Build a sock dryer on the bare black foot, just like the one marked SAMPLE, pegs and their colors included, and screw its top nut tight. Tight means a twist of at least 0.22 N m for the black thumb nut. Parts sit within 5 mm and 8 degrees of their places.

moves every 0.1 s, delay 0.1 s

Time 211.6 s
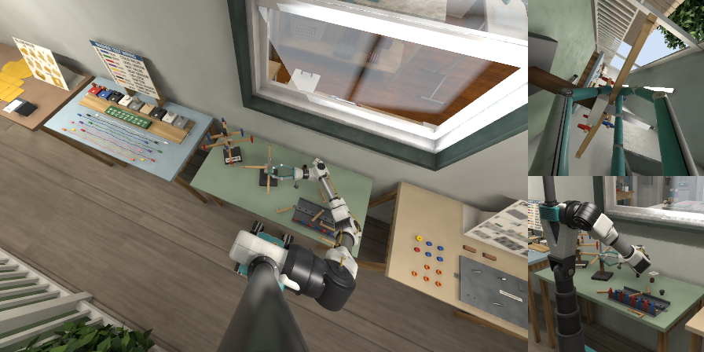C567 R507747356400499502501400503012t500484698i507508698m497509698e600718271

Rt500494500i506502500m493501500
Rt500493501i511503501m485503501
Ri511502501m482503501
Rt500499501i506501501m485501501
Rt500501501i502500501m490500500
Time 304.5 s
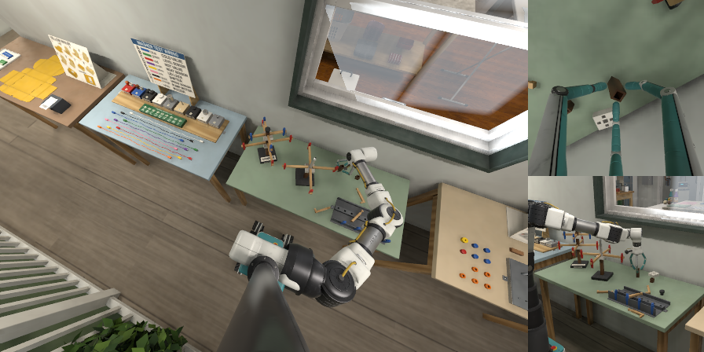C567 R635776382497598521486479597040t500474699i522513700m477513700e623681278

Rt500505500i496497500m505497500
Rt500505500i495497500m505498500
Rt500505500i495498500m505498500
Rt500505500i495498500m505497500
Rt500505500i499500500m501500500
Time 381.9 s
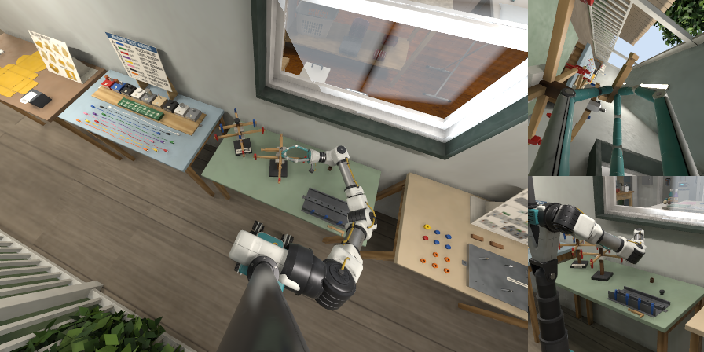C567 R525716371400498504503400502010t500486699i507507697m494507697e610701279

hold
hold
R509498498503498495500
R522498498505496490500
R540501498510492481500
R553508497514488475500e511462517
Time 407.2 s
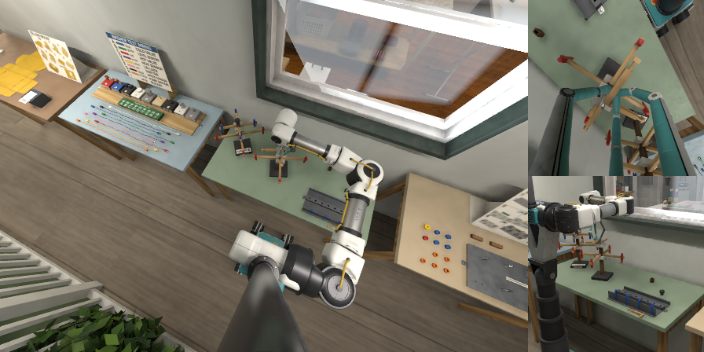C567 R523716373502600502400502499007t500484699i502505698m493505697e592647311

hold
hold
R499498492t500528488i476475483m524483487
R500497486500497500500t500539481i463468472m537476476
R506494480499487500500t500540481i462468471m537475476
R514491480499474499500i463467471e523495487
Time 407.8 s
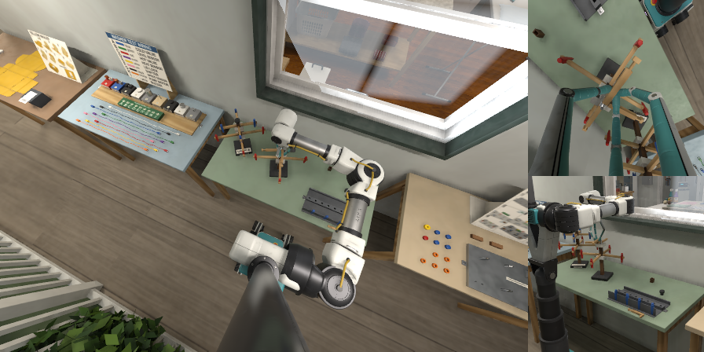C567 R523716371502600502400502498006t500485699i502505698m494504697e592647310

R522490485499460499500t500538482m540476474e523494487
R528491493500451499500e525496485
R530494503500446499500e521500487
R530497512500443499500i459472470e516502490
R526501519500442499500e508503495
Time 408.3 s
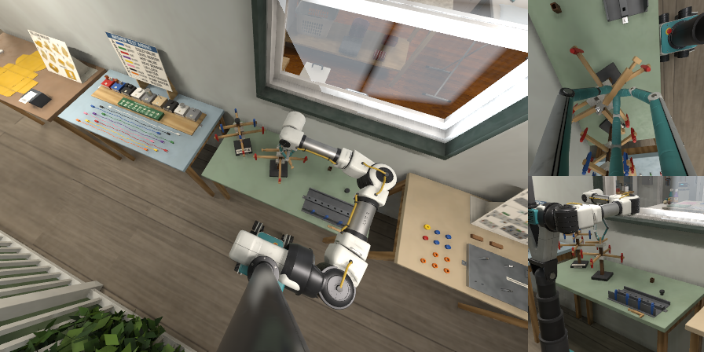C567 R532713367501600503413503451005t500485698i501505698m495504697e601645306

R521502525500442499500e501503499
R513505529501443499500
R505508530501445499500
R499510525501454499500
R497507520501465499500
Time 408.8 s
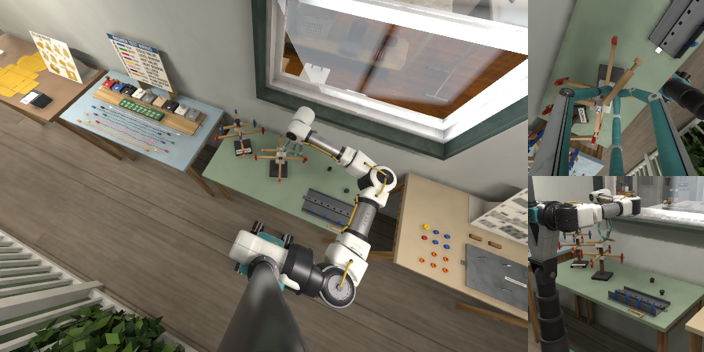C567 R539716377499600503471503404006t500486698i501506698m494505697e601648306

R497504512501478499500
R497502506501488500500
R498501502501494500500
hold
R499499500
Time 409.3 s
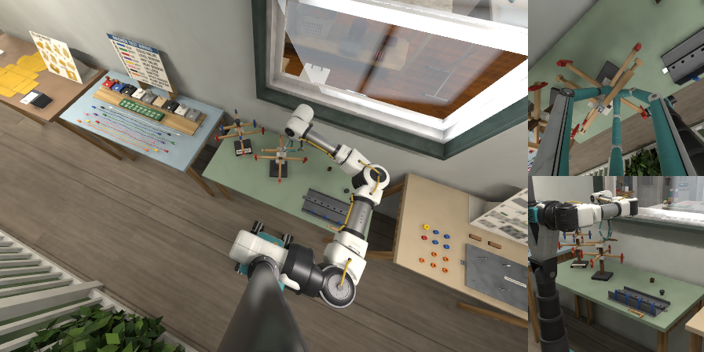C567 R539719382499600504503504400006t500486698i501506698m494505697e598650308

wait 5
R498498499
hold
hold
R496500500498499498500
R493501501496498497500
R490502502494497496500
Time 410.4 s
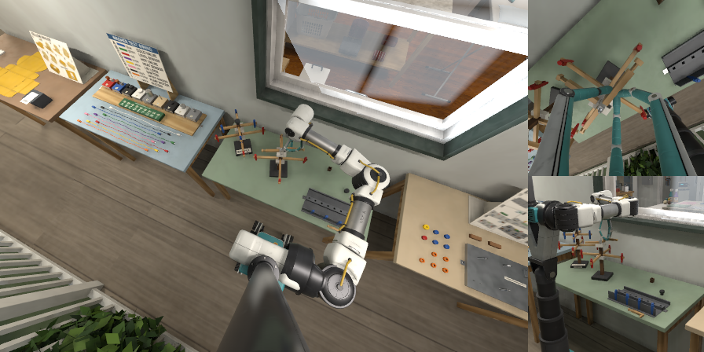C567 R539719382499600504504504400006t500486698i501506698m494505697e597650308

R488502502494497495500
R491501501496497496500
hold
R498501500
R499502499
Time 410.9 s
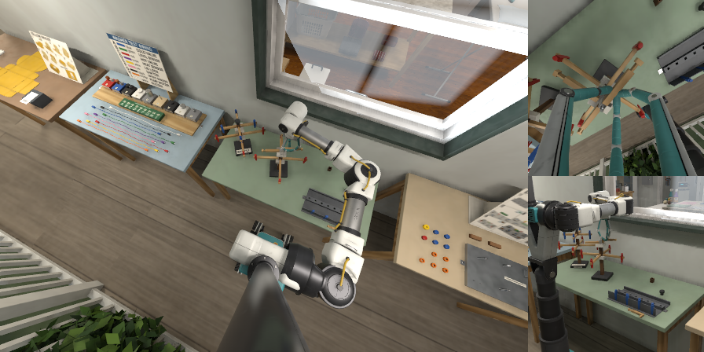C567 R536720383504600498507497400006t500486698i501506698m494505697e590649312

R499504499
R498506499
R499508499500500501500
R499510499
R499511499500500502500
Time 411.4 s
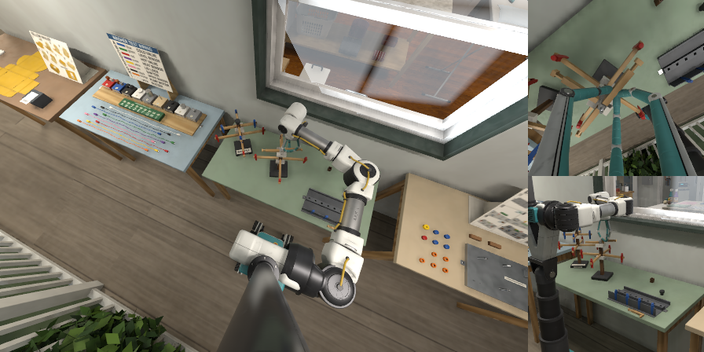C567 R536722383504600498508497400006t500486698i501506698m494505697e590650312

R499510499500500502500
hold
hold
hold
hold
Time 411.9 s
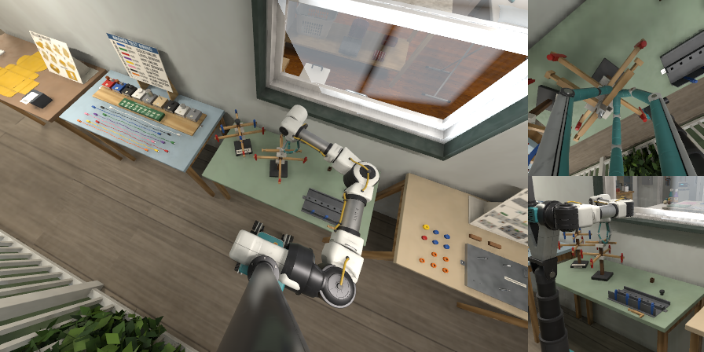C567 R536725382502600497508497400006t500486698i501506698m494505697e591653311

hold
hold
Rt500529488i468478479m531481482
Rt500510497i489492495m511493496
Rt500499500i501500500m500500501
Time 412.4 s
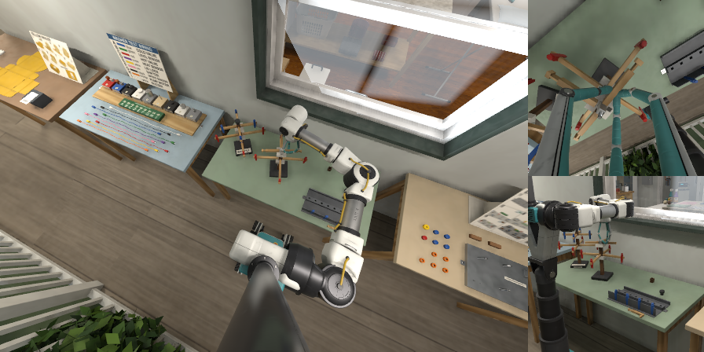C567 R536725382502600497508497400006t500486698i501506698m494505697e591653311

Rt500499500i501500500m499500500
Rt500499499i501500499m499500499
Rt500499499i501500499m499500499
Rt500495500i506502500m494503500
Rt500491501i514505501m491504501
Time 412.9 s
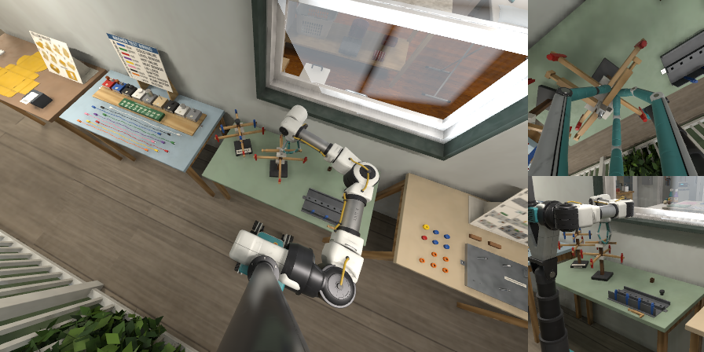C567 R536725382502600497508497400012t500482698i504507698m491507697e591653311

Ri514504501m491504501
Rt500498501m494502501
Rt500502501m497501501
Rt500503500
Rt500502500
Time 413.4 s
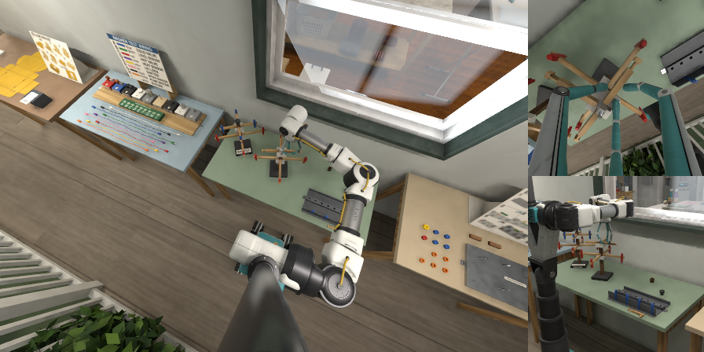C567 R536725382502600497508497400033t500476699i519512699m481511699e591653311

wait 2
R498494500
R498487500i501499500
R498475500
R499468499
R499472499
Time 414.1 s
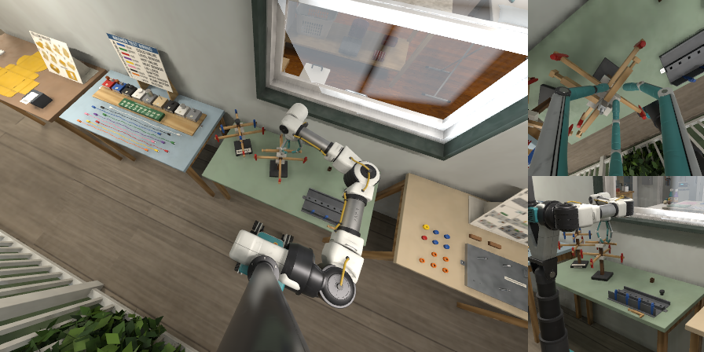C567 R536722383502600497508497400032t500477699i519511699m481511699e591651311

hold
hold
hold
hold
hold
B496500500
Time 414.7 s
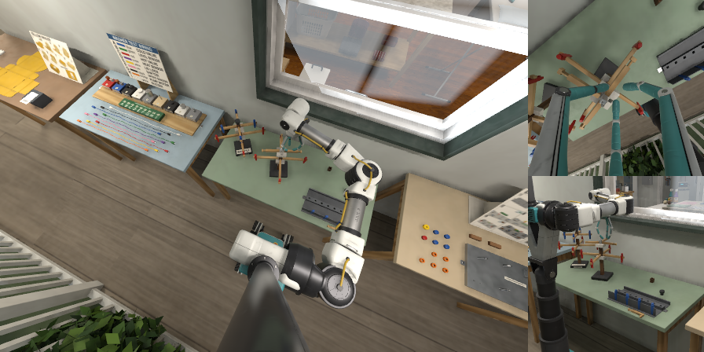C567 R536716383502600497508497400032t500477699i519511699m481511699e591648311

B483499500
B469498500
B463498499
B468499499
R500500502 B481499500
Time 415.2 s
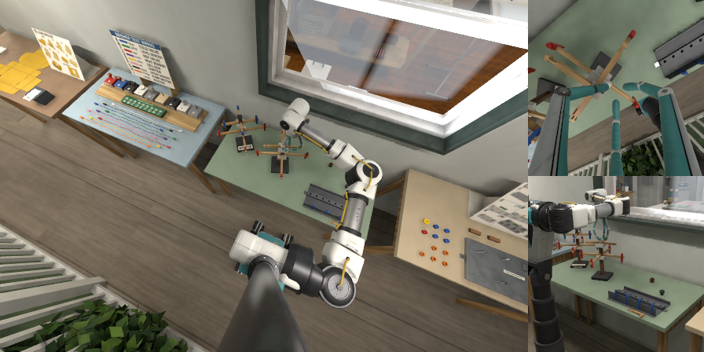C567 R536715382502600497508497400032t500477699i519511699m481511699e591648312

hold
hold
hold
hold
hold
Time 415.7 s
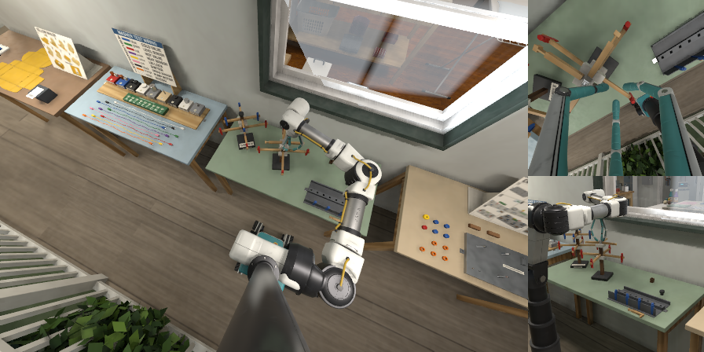C567 R536716383502600497508497400032t500477699i519511699m481511699e590648311

hold
R502501496500504500500t500498500i502502500m498501500
R507503490501509500500t500494500i505503500m495503500
R516508480501518499500
R526514470502528499500i503502500
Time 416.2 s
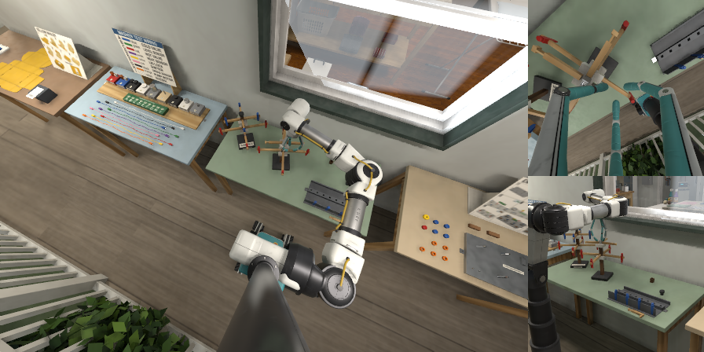C567 R537716382502600498505497400037t500475699i522512699m479512699e592648311

R536520459503538499500
R543524451503547499500
R548526445503552499500e559516453
R550527443503554500500e558516447
R550527442504555500500e555515443
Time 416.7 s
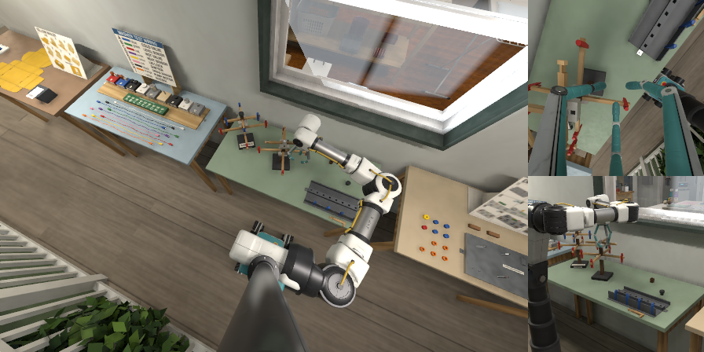C567 R551724368502600501457502410044t500471699i524514699m476514699e611654299

R550528442504556500500
R550528441504556501500
R550528442504556501500
R550528442504556502500
R551528442504556502500
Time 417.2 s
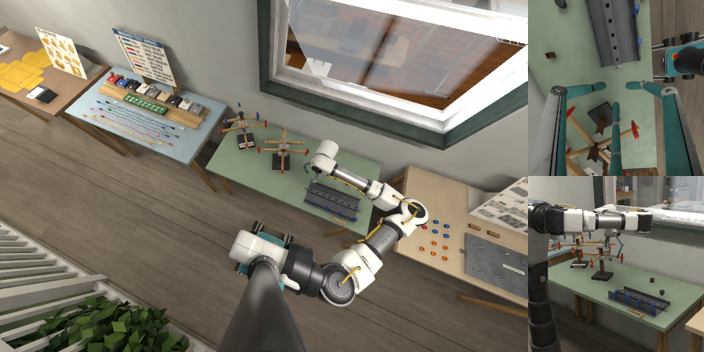C567 R571734346503600505407505463044t500471699i524514699m476514699e631660276

R551528442504556502500
R551527442504555503500
R550527442505555503500e520504416
R550527442505555503500e515499415
R550528442505555504500e510494414
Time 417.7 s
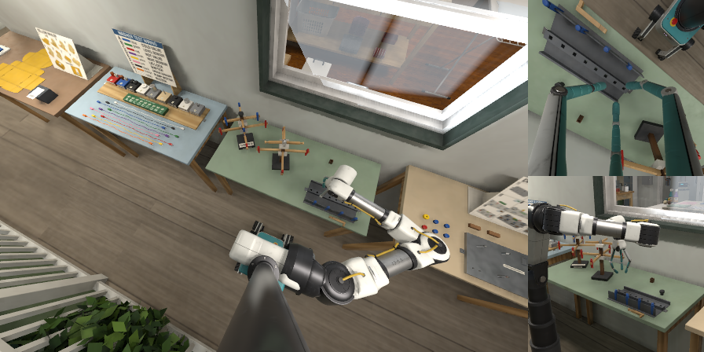C567 R591746325504600508407501536044t500471699i524514699m476514699e642666246

R551528442505555504500
R551528442506556505500
R550528443506556505500
R545534449506555505500
R537541457506554506500
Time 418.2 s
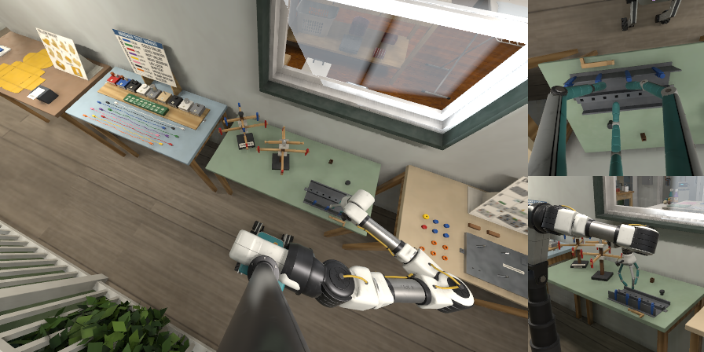C567 R611757304505599512457492590044t500471699i524514699m476514699e644663215

R525551470506553506500
R514557482506550506500
R505551491505540505500
R501539496504529503500
R499524498502518502500
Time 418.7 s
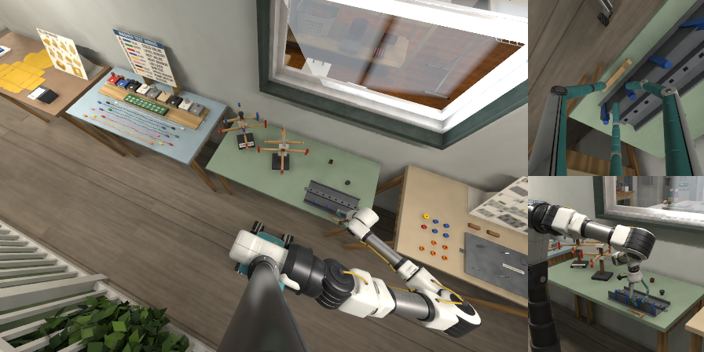C567 R622776293506599515524484596044t500471699i524514699m476514699e643663205

R499512499
R499505500
R499501500501502500500
hold
hold
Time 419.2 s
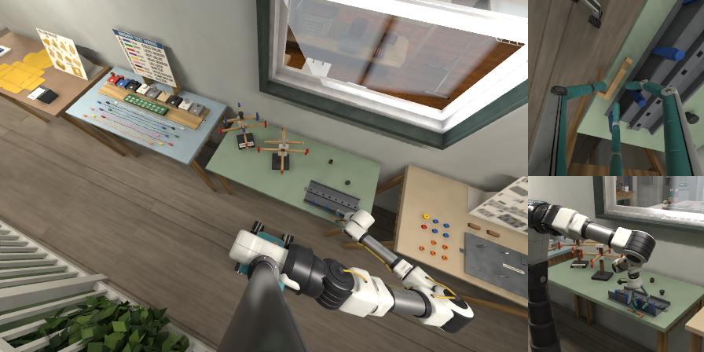C567 R622783293507599515539483590044t500471699i524514699m476514699e642666207

hold
hold
R499502500e500505497
R499506500
R499512500
R500515501500499500500
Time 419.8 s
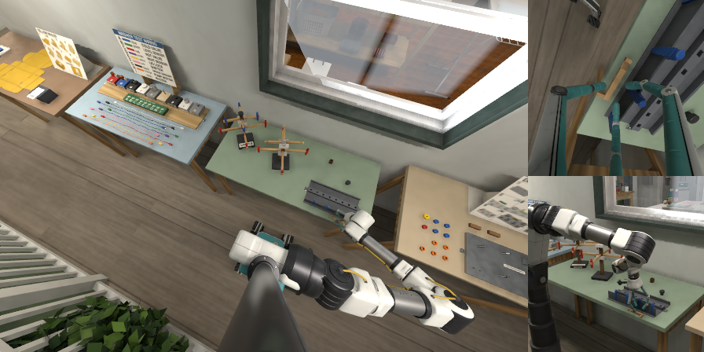C567 R622782293507598516540482590044t500471699i524514699m476514699e642666206

R500516501
R500514501
hold
hold
hold
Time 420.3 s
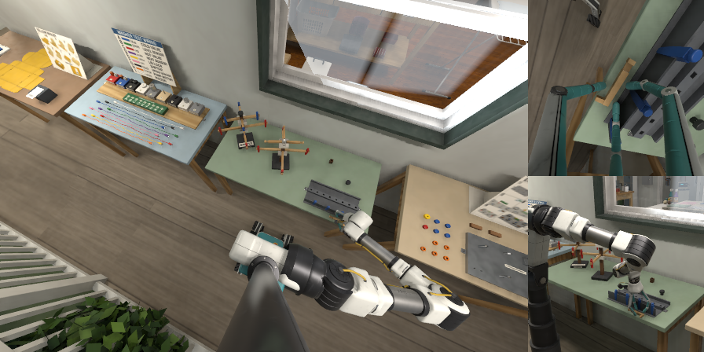C567 R622787293507598516539483590044t500471699i524514699m476514699e642668208

Rt500502500i498499500m502499500
R499499500t500505500i496498500m504498500
hold
Rt500505500i496498500m504498500
Rt500505500i496497500m504498500
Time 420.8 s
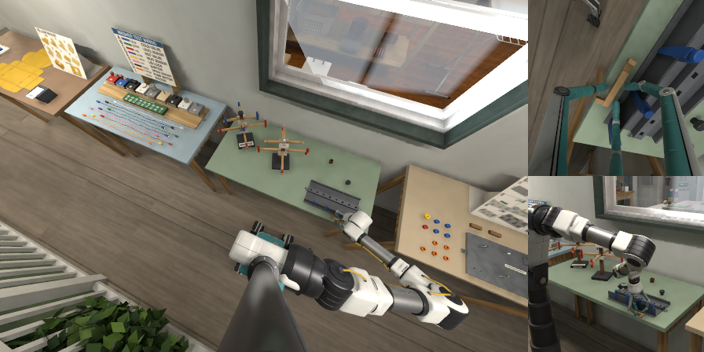C567 R622788293507598516539483590035t500476699i521512699m479512699e642668208

Rt500501500i499499500m501499500
Rt500510497i487492496m513492496
Rt500501500i499499500m501499500
Rt500507498i491495497m509495497
Rt500497501i505503502m494503502
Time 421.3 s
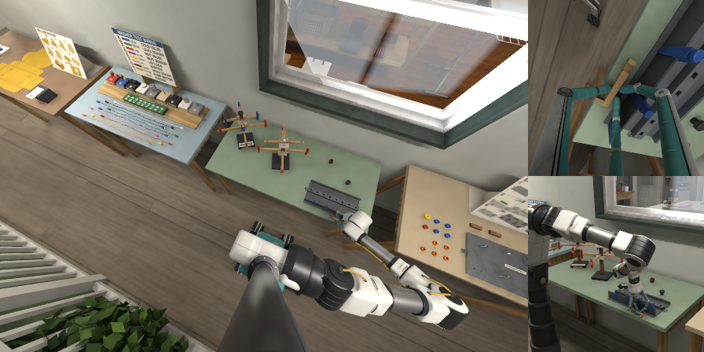C567 R623788293507598516539483590020t500482699i513508698m487508698e642668208

Ri505502502m495502502
R499501500t500496502i507503503m493503503
R499502500t500501501i499499501m501499501
Rt500505500i495497500m505497500
Rt500506500i494497499m506497499
